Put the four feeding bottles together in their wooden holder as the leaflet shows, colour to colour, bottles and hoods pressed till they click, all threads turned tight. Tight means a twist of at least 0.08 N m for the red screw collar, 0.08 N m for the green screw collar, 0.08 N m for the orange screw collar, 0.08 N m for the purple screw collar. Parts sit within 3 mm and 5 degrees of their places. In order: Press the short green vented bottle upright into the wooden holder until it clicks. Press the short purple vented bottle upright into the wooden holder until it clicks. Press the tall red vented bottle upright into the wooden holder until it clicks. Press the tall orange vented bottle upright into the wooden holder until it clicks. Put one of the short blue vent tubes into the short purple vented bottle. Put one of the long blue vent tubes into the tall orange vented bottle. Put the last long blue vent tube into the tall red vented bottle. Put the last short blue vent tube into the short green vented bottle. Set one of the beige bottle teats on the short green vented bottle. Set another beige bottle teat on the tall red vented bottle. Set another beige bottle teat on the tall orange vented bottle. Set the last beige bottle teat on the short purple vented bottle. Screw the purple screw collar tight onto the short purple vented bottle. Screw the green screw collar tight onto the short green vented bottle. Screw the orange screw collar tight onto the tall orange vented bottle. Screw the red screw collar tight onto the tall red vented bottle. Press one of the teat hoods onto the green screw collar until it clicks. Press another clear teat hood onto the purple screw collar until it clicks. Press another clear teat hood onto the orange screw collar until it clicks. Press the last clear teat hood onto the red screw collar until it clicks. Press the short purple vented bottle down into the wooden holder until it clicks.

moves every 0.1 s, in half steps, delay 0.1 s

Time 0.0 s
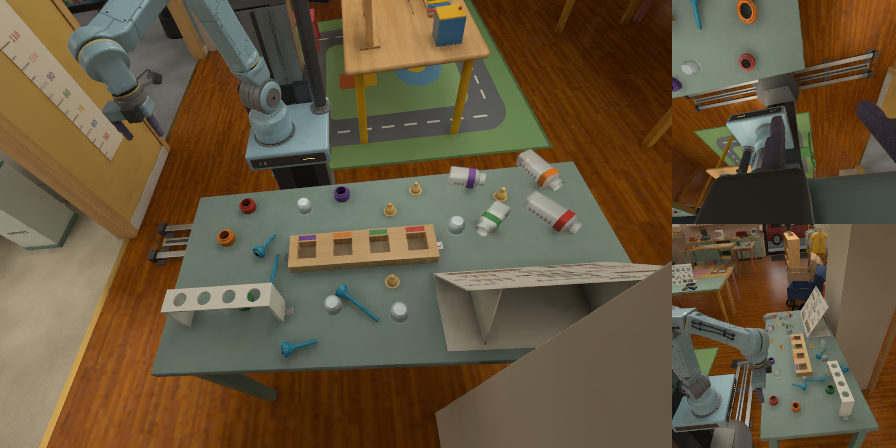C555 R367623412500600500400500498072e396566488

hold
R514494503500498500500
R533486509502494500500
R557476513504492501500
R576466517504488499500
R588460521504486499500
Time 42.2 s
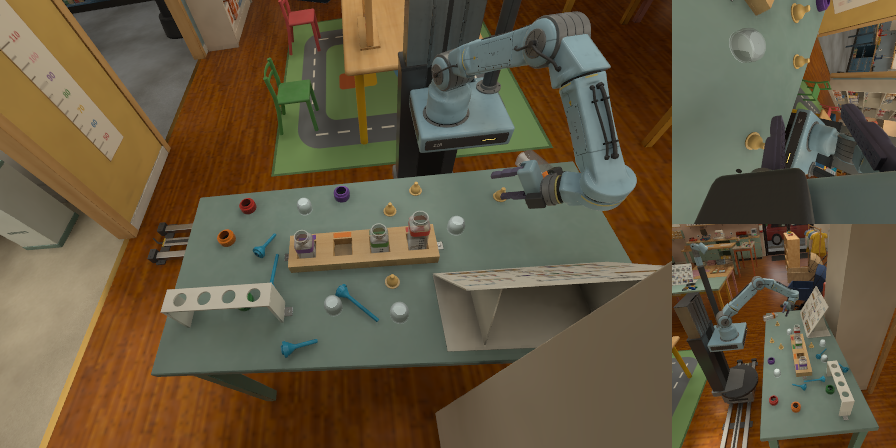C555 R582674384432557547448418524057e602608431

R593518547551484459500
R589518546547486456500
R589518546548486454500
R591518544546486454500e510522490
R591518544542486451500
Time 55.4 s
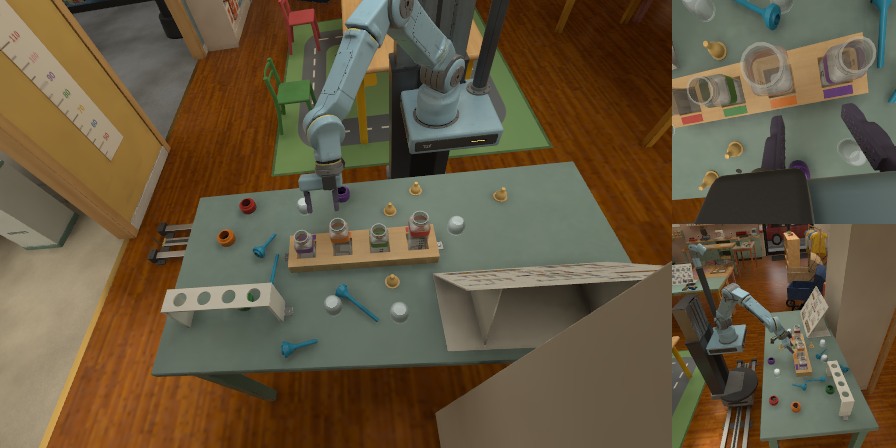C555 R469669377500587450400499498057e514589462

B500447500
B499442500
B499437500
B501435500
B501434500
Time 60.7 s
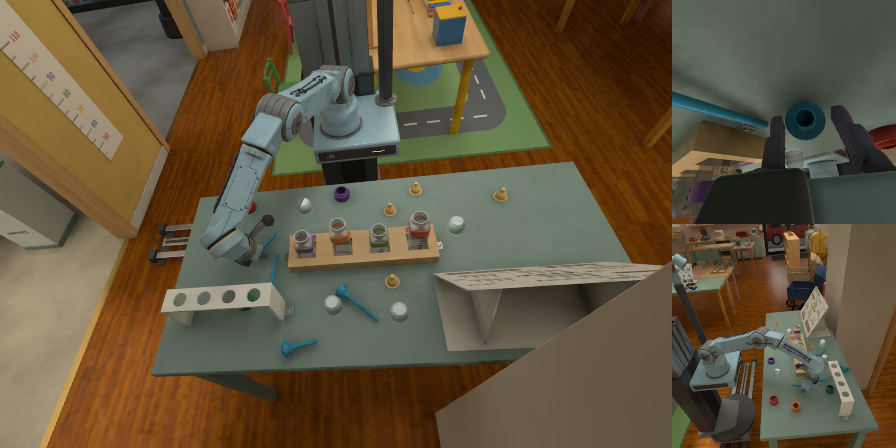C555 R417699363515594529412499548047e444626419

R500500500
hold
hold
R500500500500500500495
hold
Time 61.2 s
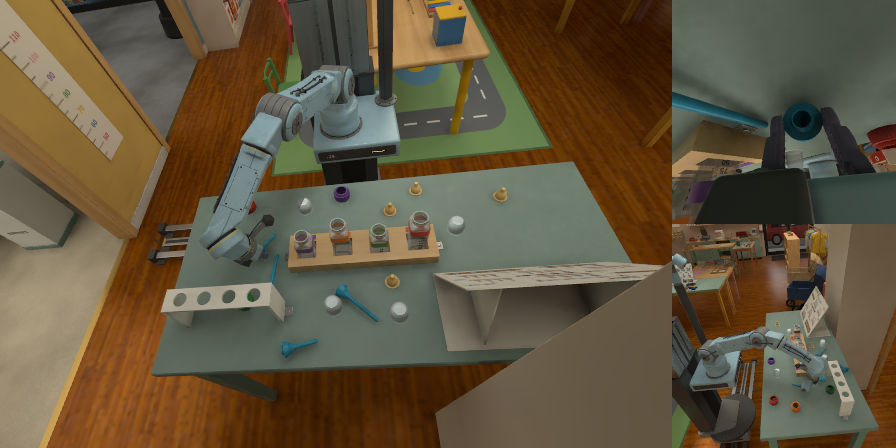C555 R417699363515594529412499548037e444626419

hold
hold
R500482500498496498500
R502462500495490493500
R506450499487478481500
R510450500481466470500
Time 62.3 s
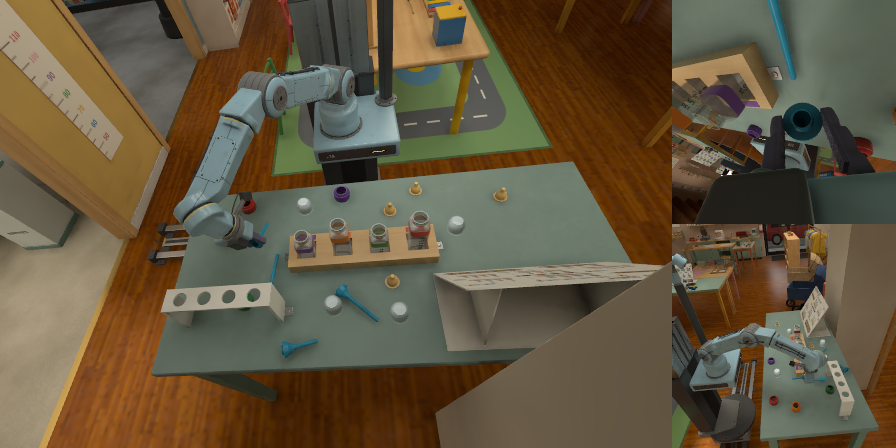C555 R423677364542590515410543496037e434613429

R530450502463462472500
R530452502463464472500
R532452504460464474500
R534452505456464475500
R534454505456468477500
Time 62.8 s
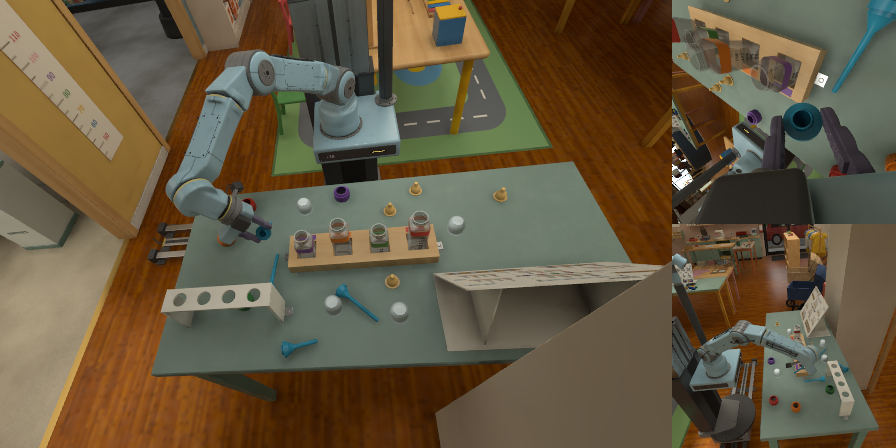C555 R431665365559580502430553452037e430606437

R536456505455468479500
R538456505453470479500
R542458506451472480500
R544462507451474482500
R546472507448476484500
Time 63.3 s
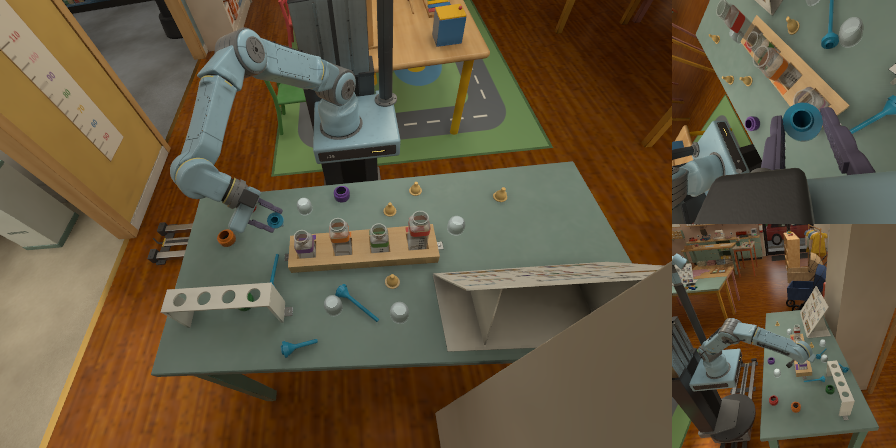C555 R443652366577563488462530413037e424598449

R546486507448478486500
R534502505457484490500
R520514502469490492500
R508512502484494497500
R502504502496498499500
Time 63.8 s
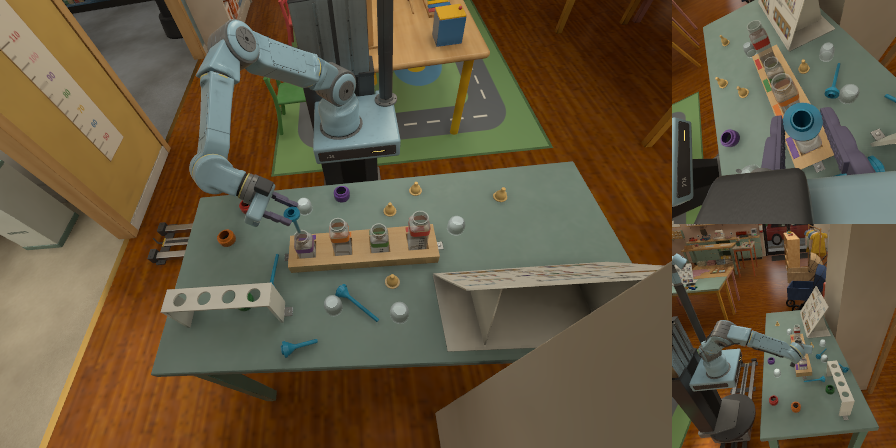C555 R451653367584550479476500403037e419598453

R502500500
hold
hold
hold
R500522498
R498548498500502500500e494516487
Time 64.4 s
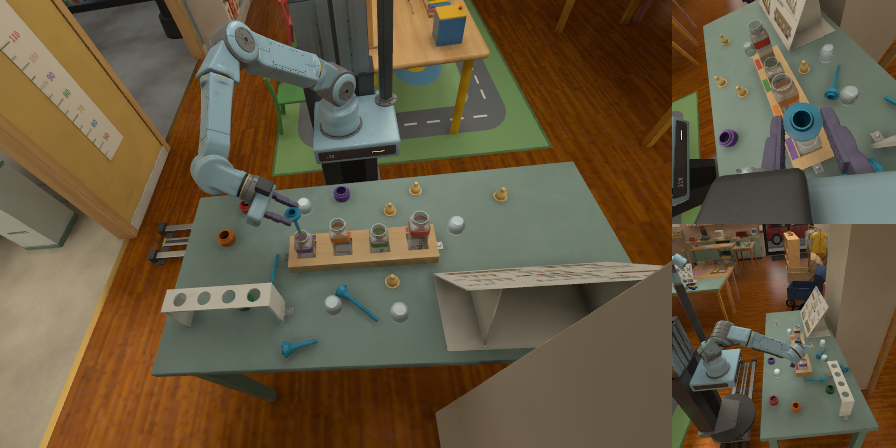C555 R451653367584550479476500403037e418599453

R498572498
R500582500
R500570500
R500544500
R500524502
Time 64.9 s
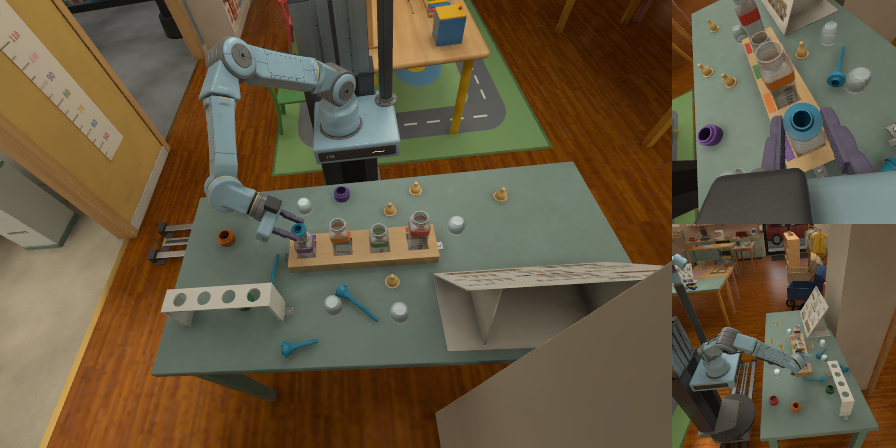C555 R451671367584550479476500403037e415606449

R500514500
R498506500
hold
R500500500502500500500
hold
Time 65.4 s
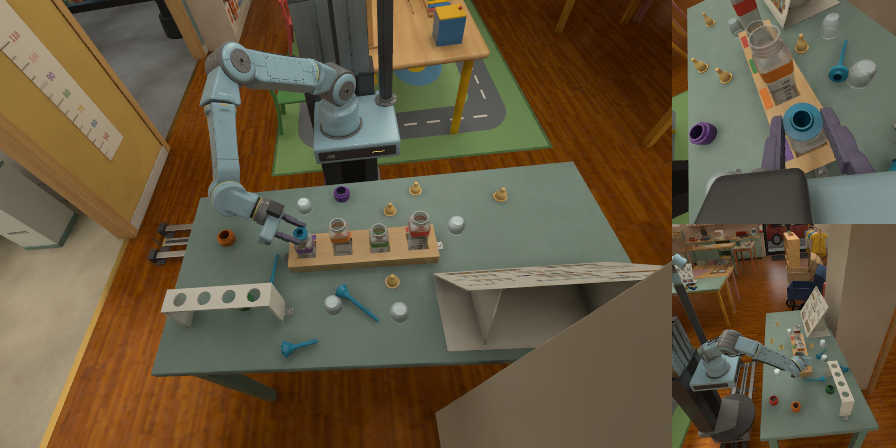C555 R451674367584550479476500403037e414607448

hold
R500500500500500500511
hold
hold
hold
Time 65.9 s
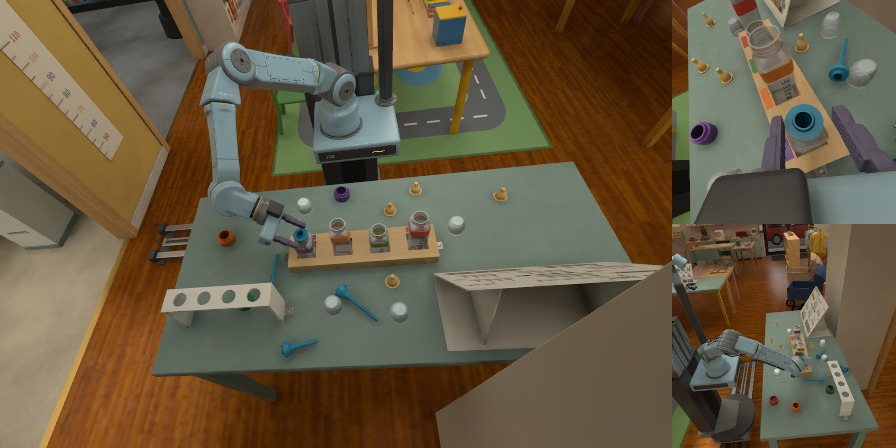C555 R451674367584550479476500403048e414607448

R500500500
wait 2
R489484502500500502500
R478468500501504504500
R469462473504510513500
R467468439508514524472
R488488416509516528500
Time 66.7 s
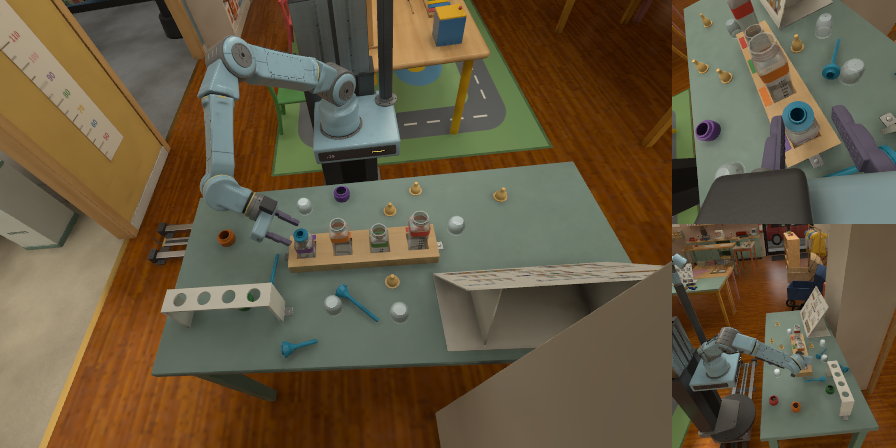C555 R446667363579556476471500404048e419604447

R512508409508518530500
R532524412508518530500
R544534419508518530500
R553542429508518530500
R558546432508520530500
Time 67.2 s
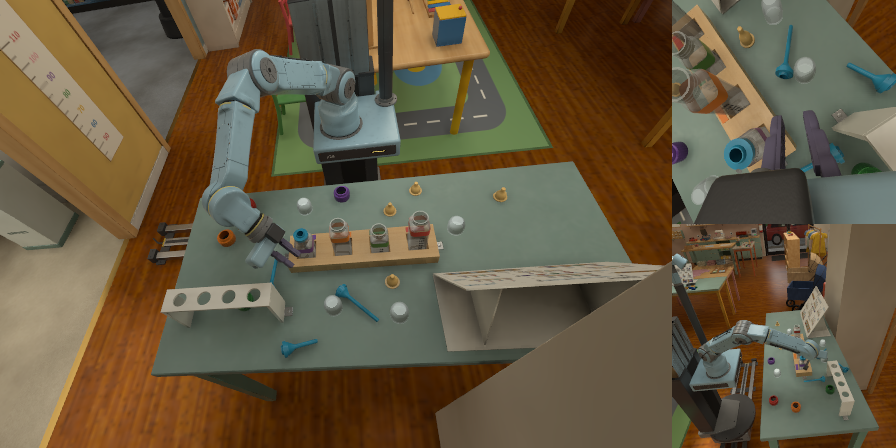C555 R451672340556578471456498410020e438609431

R565548439506520530500
R568550446506518530500
R568548454508518530500
R573552461508518530500
R577552472508518530500
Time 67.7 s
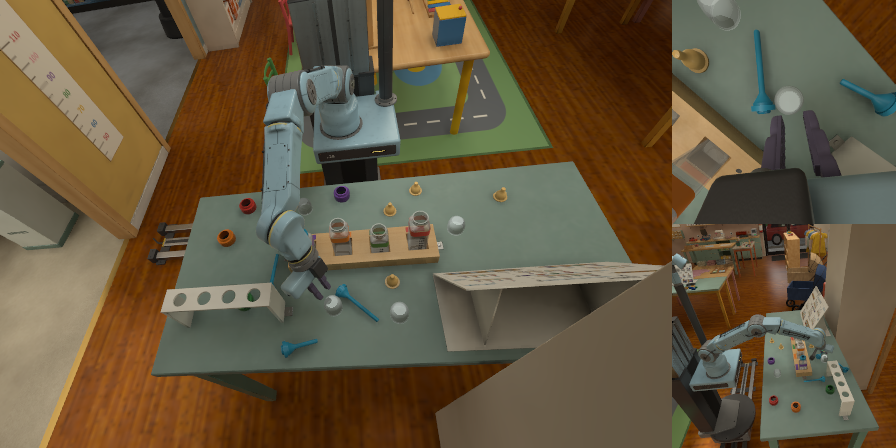C555 R467683326529591470443491418020e457615421

R574546484506518530500
R564536496506514524500
R546524505505510517500
R522512504
hold
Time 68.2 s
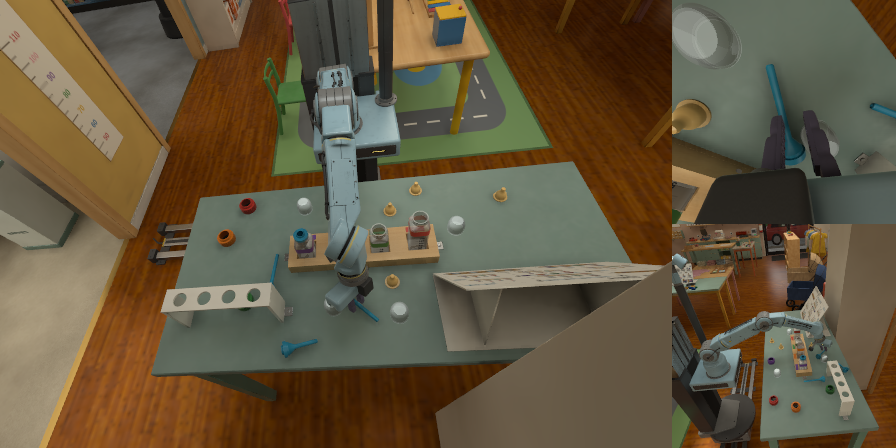C555 R486694323502596473435481426020e482624416

R500502502500500500500
hold
hold
R501510504502496502500
R500520508501490506500
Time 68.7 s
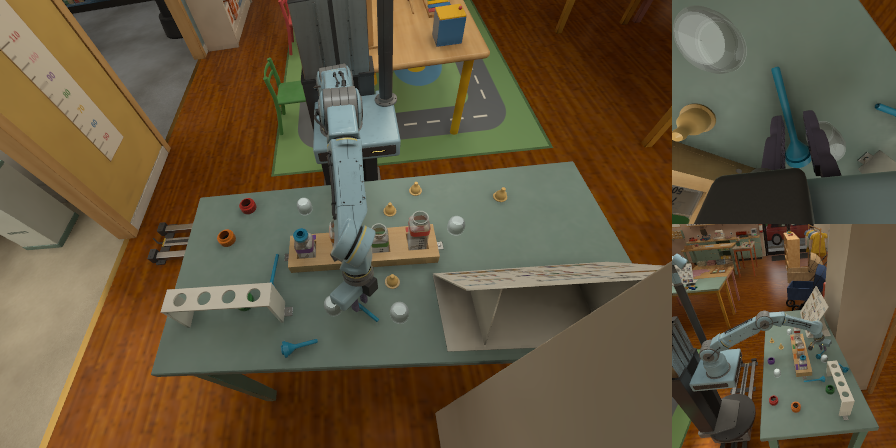C555 R486694323502596473435481426020e482623416

R495526513502488509500
R487524514504490509500
R486520511505494507500
R488514508505496505500
hold
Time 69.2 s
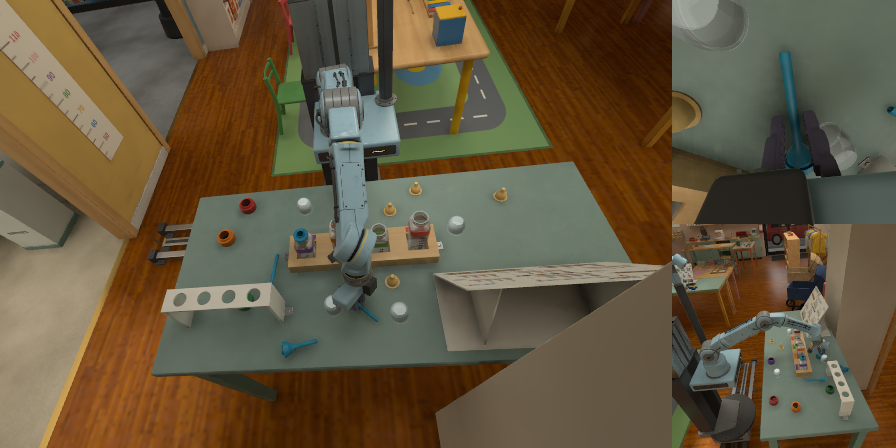C555 R484700326497597476443479421020e483624416

R498502500
R500500500
R500500500500500500480
hold
R500500500
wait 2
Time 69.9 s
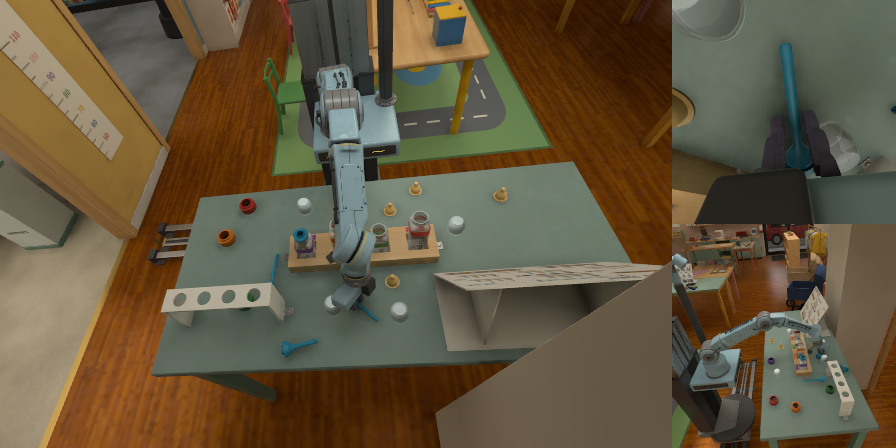C555 R483701327496597478444480420020e482624415

hold
hold
hold
hold
hold
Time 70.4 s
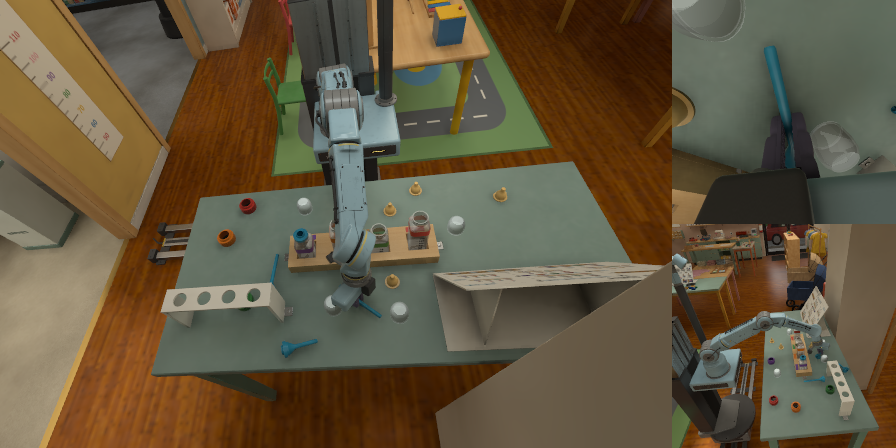C555 R483701327496597478444479420008e482624415

hold
hold
R500476500500502500500
R498448502500506500500
R491420506500516500500
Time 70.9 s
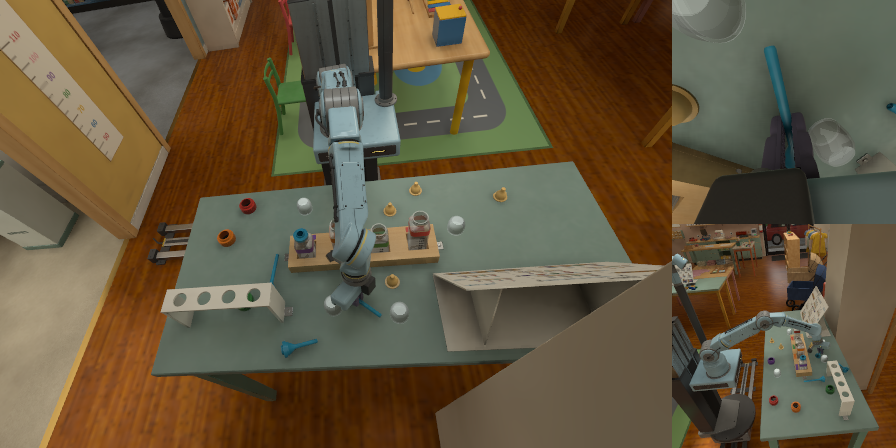C555 R483697327496597478443479421008e482623416

R481406513500524500500
R467402524500528500500
R450410535502528500500
R436426544502528500500
R427440551500528500500
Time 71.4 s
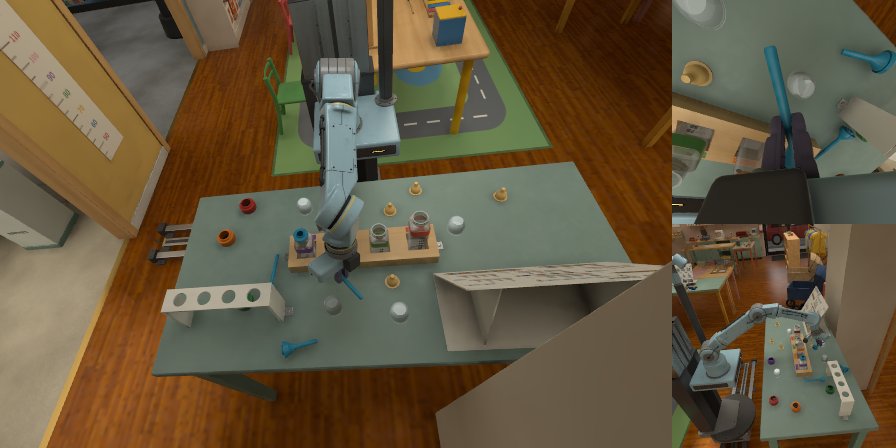C555 R472672334490597479424480438008e481606425

R420456556500528500500e486442542
R415470559502528500500e484450540
R415484561502528502500
R412496562500526500500
R412508562500526500500
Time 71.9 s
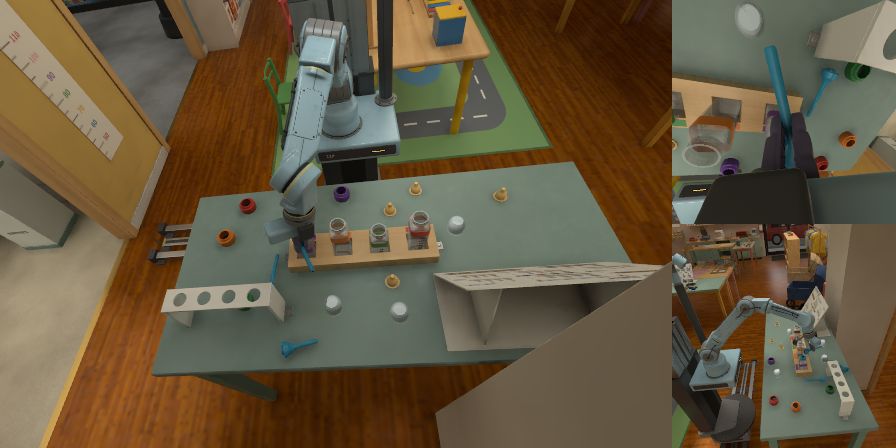C555 R449664351485597483410479460008e475593437

R413518560502528500500
R417532557502528500500
R417544559500528500500
R424554552500528502500
R431566548500528502500
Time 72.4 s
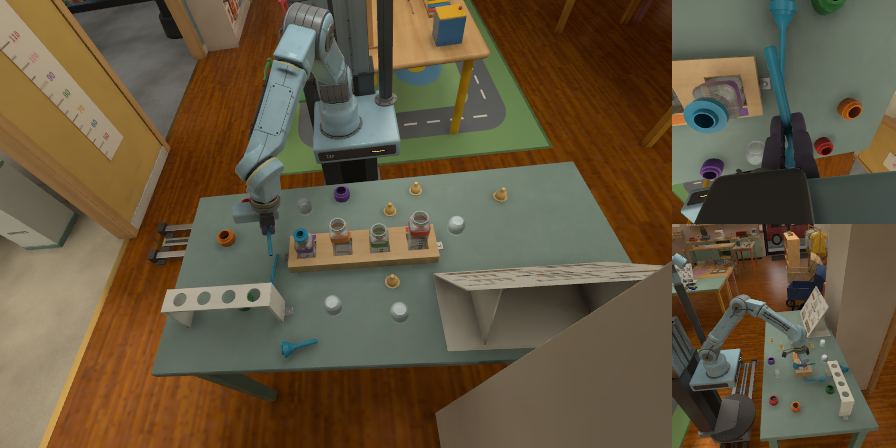C555 R425674367481597487403479486008e468589440

R446578538500526500500
R455588532500528500500
R474578517502522500500
R488558508502516500500
R495532505
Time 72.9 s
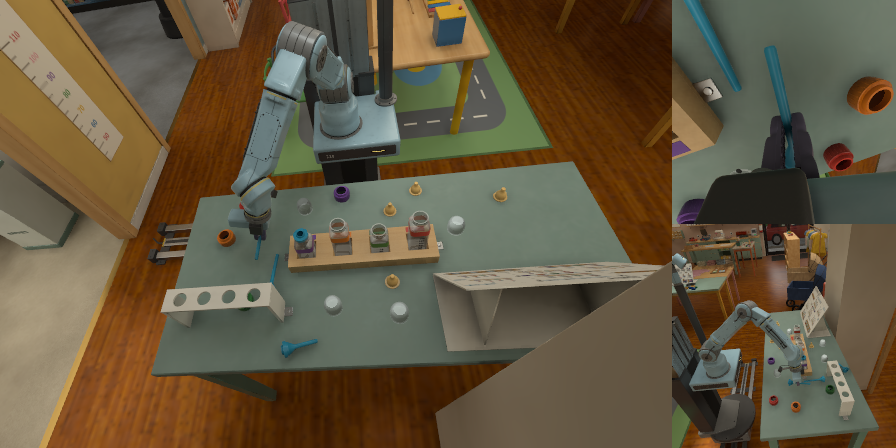C555 R416693374479597492402479506008e464595434

hold
hold
hold
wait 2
R502504500498500500500
R502510500
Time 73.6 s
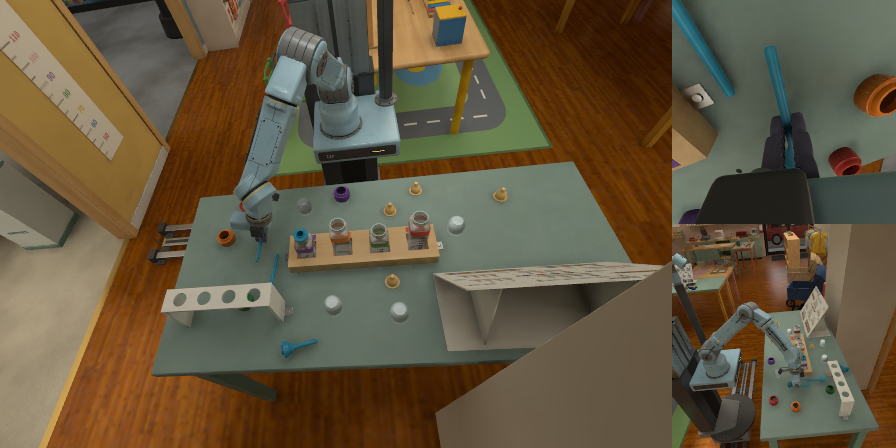C555 R415696374479597493403479508008e464597432

R500516500
R500518500
R500516500
R502512500
hold
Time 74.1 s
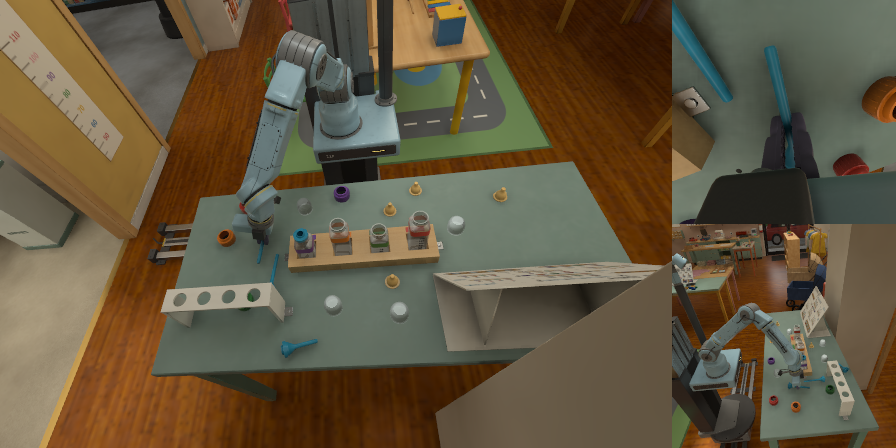C555 R415700374479597492402479508008e463599431

hold
R500500500
hold
R500500500500500500511
hold
hold
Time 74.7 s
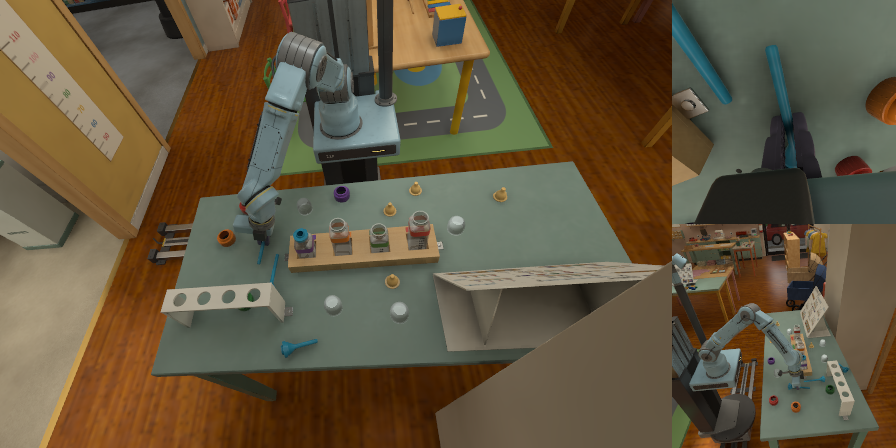C555 R416701374479597492402479508019e463599431

hold
hold
hold
hold
R506480501498500498500
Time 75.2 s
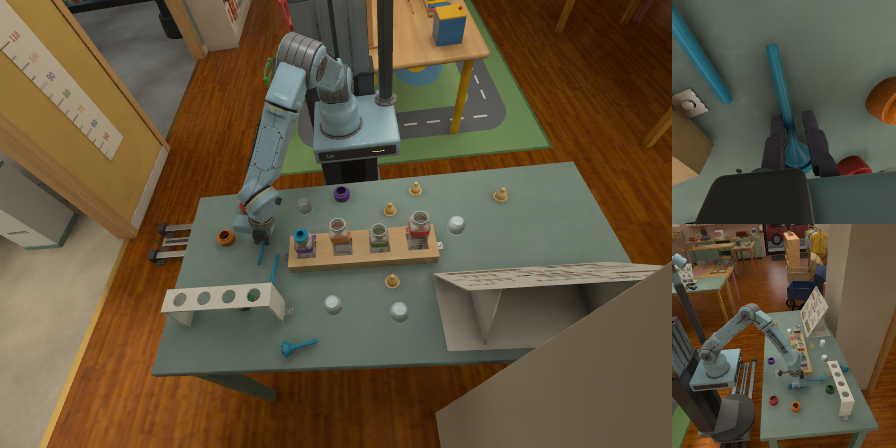C555 R416701374479597492402479508019e463599431

R513460505496502491528
R512448521490504480500
R509448536484504466500
R506452550479504461500e435446579
R506460554481504462500
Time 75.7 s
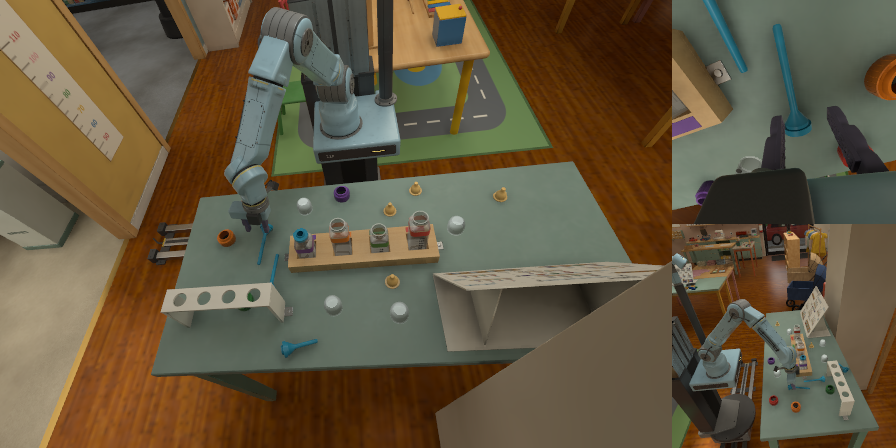C555 R418688381500598481401503512047e453587445

R507474548484504468500
R502488539486504477500
R502498521493502486500
hold
hold
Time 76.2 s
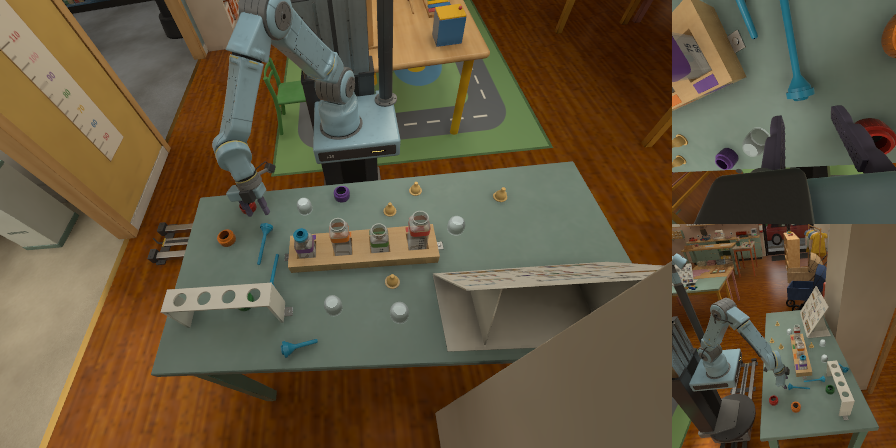C555 R419685390518594471403522513047e444583456

hold
R506532491502498500500
R511560484
R510560482502500498500
R506542489
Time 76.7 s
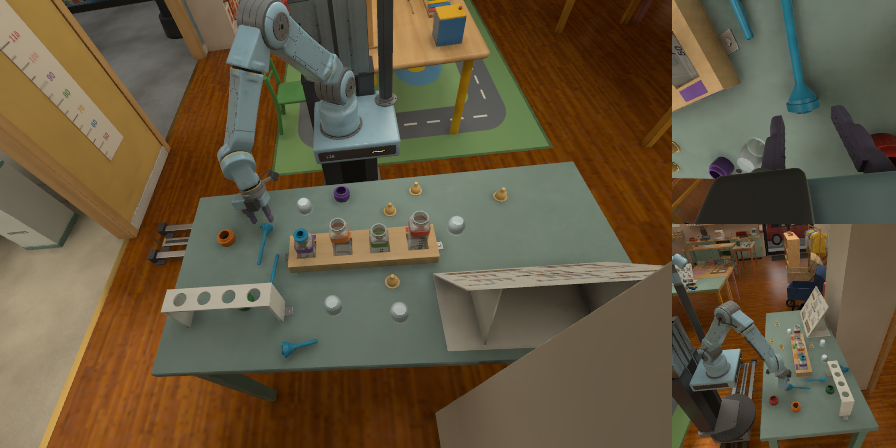C555 R421694387518594473403522513047e442588450

R501526494
R496516497
hold
hold
R500500500500500500487
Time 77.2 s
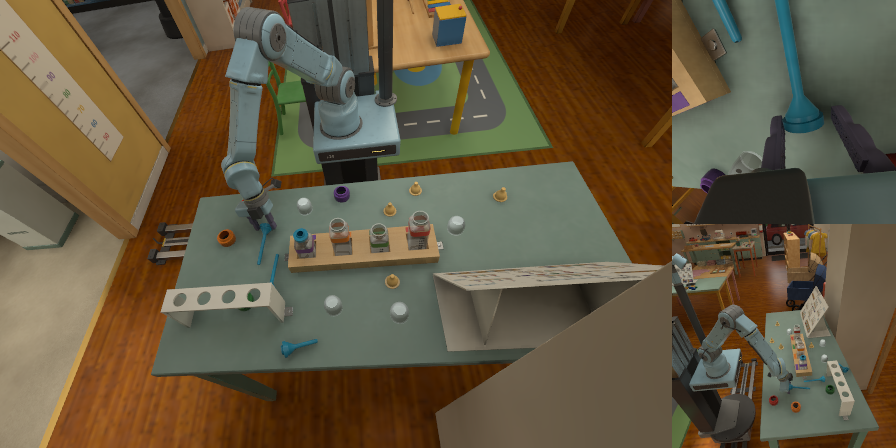C555 R421698386518594473403523513047e440590448

hold
hold
hold
R500500500500500500494
hold
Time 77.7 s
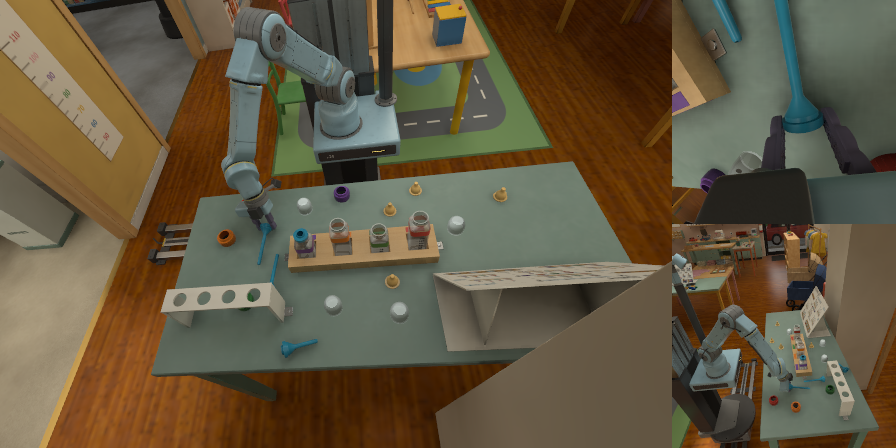C555 R421698386518594473403523513037e440590448

hold
hold
R502478500500502498500
R504454499504508493500
R511430496508518479500
R520418492513528466500
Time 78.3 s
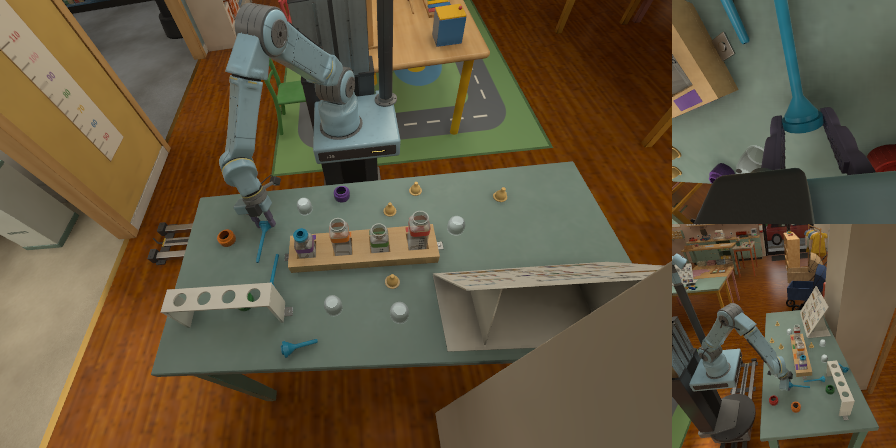C555 R422691386522594473405527518037e443587450

R529414487516532460500
R538412483520532459500
R545416478525532458500
R550418475527532458500
R555422470528530461500
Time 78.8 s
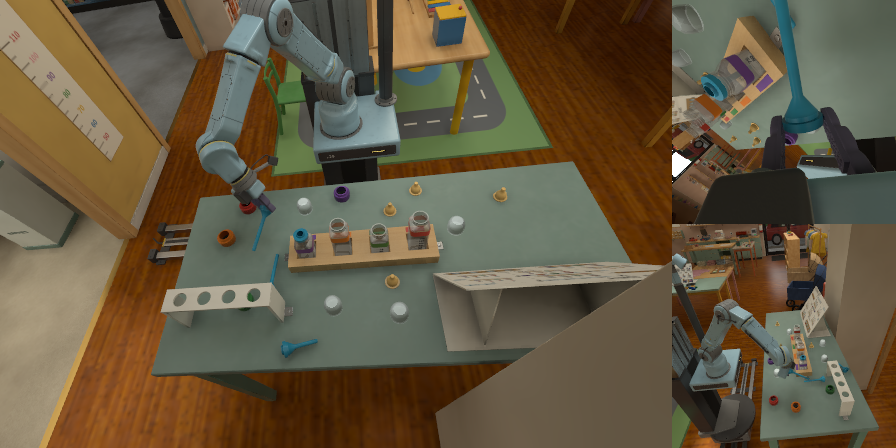C555 R431668382548586480431551552037e446584452

R559426469530528461500
R563428468532528460500
R564430466534526462500
R566436464538524465500
R571440463540522463500
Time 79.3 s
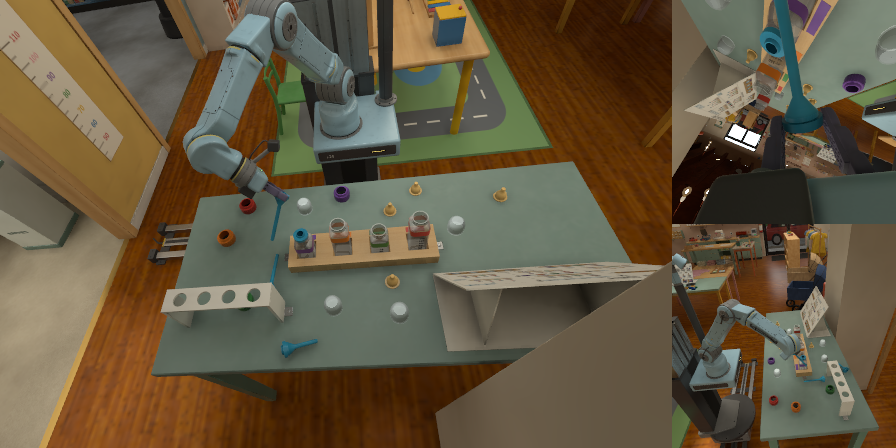C555 R446649374569571487464550579037e448586449

R571444463540520465500
R573448461541518465500
R578454458543516466500
R576466458543514470500
R562484465535510476500
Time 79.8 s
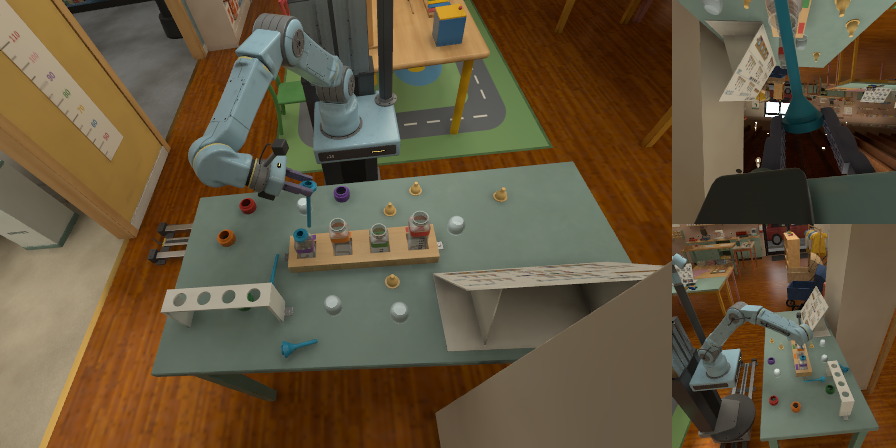C555 R468633363588547498494516598037e453594438

R543500476524506482500
R523506486514504489500
hold
R500500500
hold
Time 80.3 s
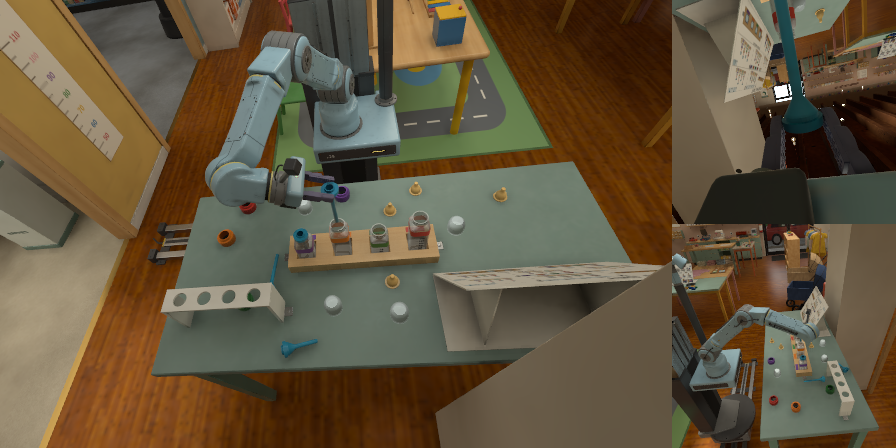C555 R476632358593537501499500600037e454598434

R500504500
R500520500
R498542498500498500500
R498566498
R498584498
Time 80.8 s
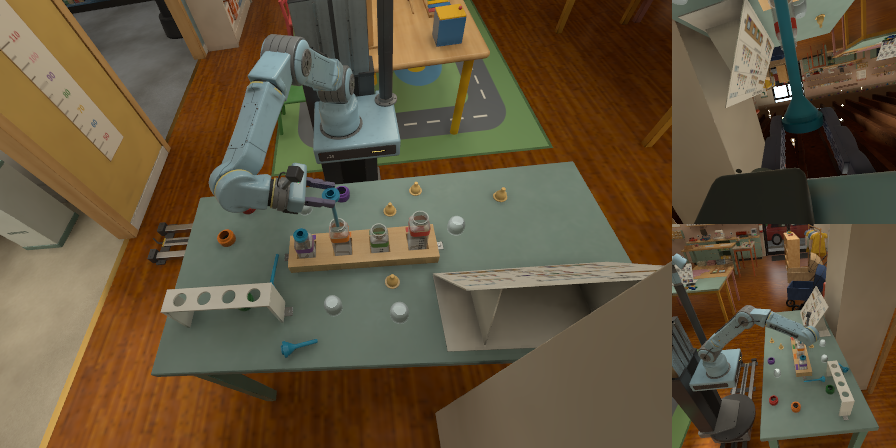C555 R476641358593537501498500600037e454600432

R500592500
R500590500
R500568500500500500500
R500544500
R500524500
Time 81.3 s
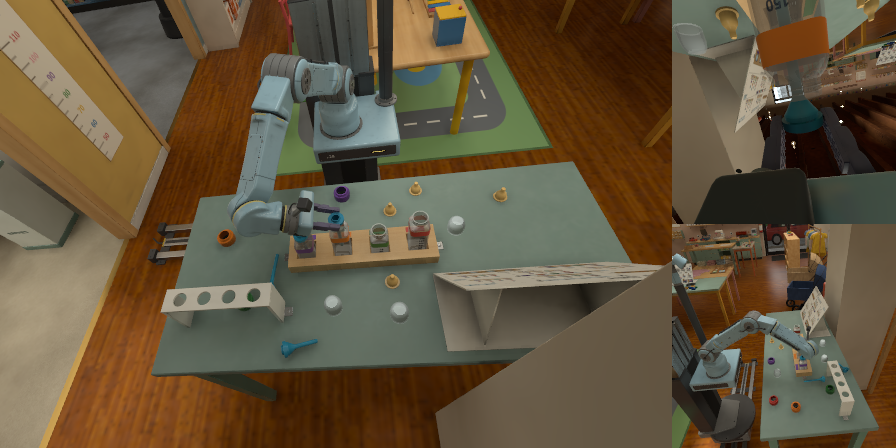C555 R476661358593537501498501600037e452607427

R500514500e507506493
R500506500
hold
hold
R500500500500500500511
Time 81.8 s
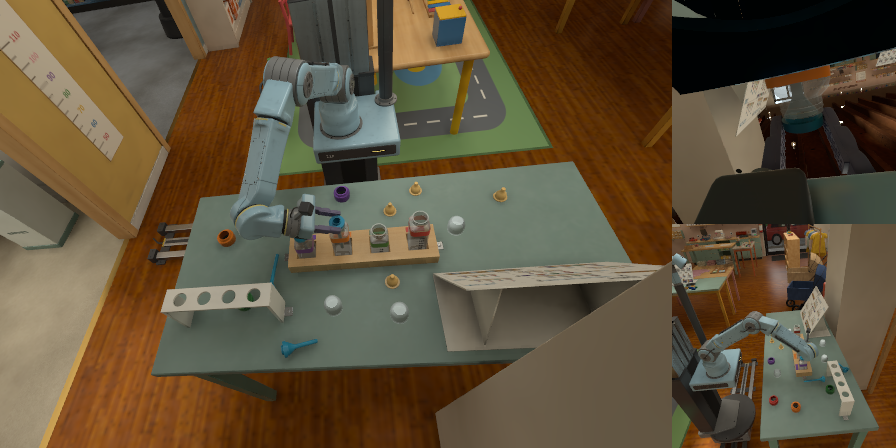C555 R476663358593537502498501600037e453608426

hold
hold
hold
hold
hold
R491482494500504500500
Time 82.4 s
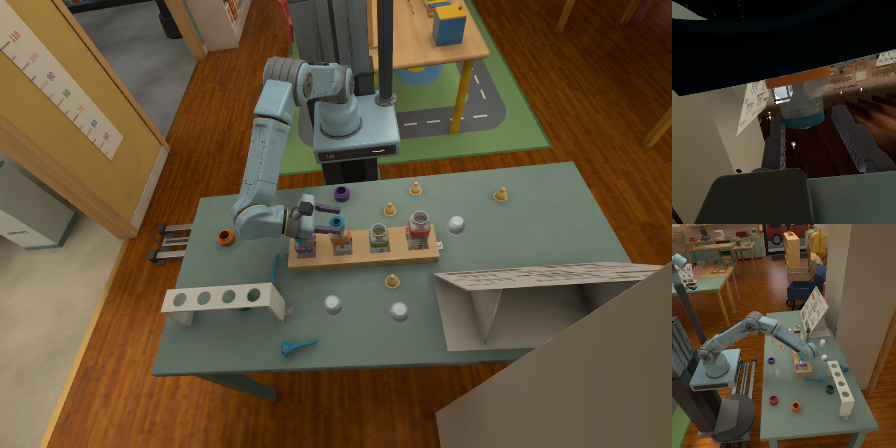C555 R476663358593537502498501600048e453608426

R482462486500510502500
R476458477499522504500
R470464466501536504500
R461484462503544505500
R451504460503546505500
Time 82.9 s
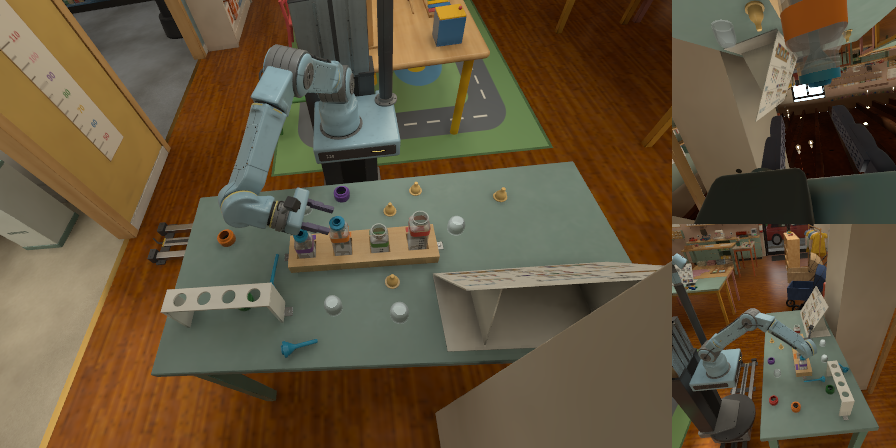C555 R470655352590540483519500598048e455603429

R445518459505546503500
R444524462508546502500
R441530466508548502500
R439534470508548500500
R436538473510548500500
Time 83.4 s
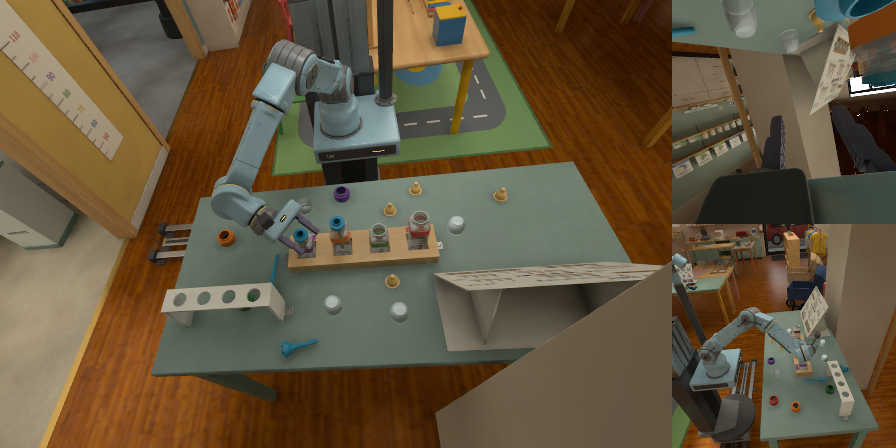C555 R453661341572544446562495578048e458603429

R433540479512548500500
R432542484513550498500
R431544490513548496500
R431548497513548496500e517516487
R430552503513550496500
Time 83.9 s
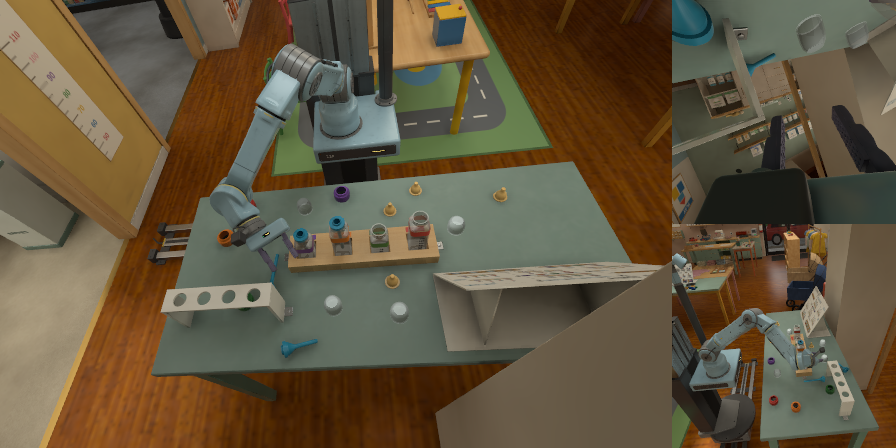C555 R434673336543551425590486541048e461605427

R433554507515548495500
R438552514515546495500
R450548517511540494500
R469534514507528495500
R484522509504514499500
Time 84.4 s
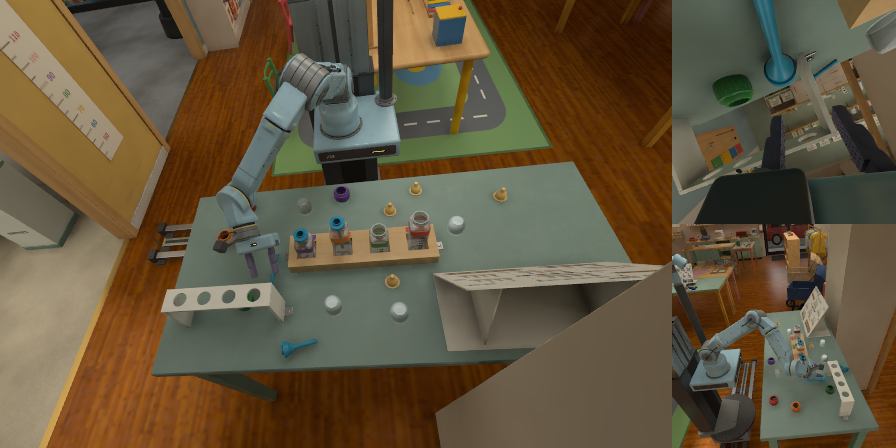C555 R420684339517557420598478505048e463609424

R495506503502504500500
hold
hold
R503530484502500500500
R506560471
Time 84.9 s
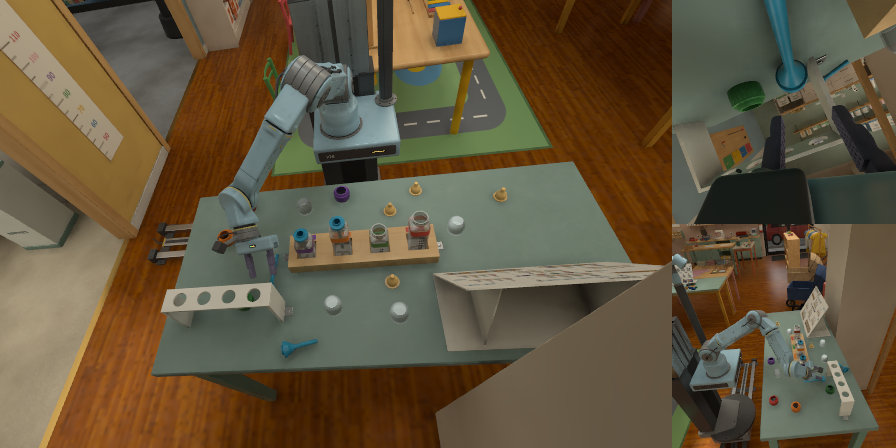C555 R419686339513559420598478500048e464609423

R506564469
R504544478
R507524487
R507514493
R505504497
